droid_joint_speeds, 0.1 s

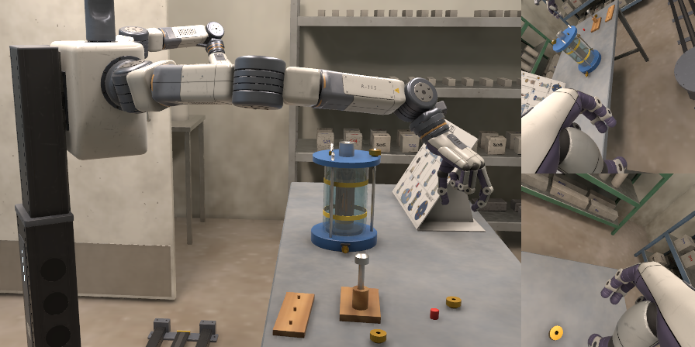R joints 106 69 -117 61 68 -62 63, 572 -701 228, 0 0 -100, 45 -89 0, 48, tips 15 15 124, 24 78 125, 6 78 125, -10 40 66, -21 39 60. L joints 110 53 -114 45 140 -102 -101, 565 457 332, 0 0 -100, 11 99 0, 39, tips 15 -20 125, 23 -73 125, 7 -74 125, -10 -40 66, -21 -39 59. Torso joints 734. Base. Camera -369 -1624 577, 46 86 -23, 88 -47 0

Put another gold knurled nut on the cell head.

[-0.55, -0.10, 0.00, -0.13, -0.02, 0.45, 0.28, 0.52, 0.001, -0.020, 0.000, -0.001, 0.011, 0.000, 0.000, 0.014, 0.000, 0.000, 0.000, 0.000, 0.000, 0.000, 0.000, 0.00, 0.00, 0.00, 0.00, 0.00, 0.00, -0.01, 0.60, 0.000, 0.000, 0.000, 0.000, 0.000, 0.000, 0.000, 0.000, 0.000, 0.000, 0.000, 0.000, 0.000, 0.000, 0.000, 0.000, 0.000, 0.000, 0.00]
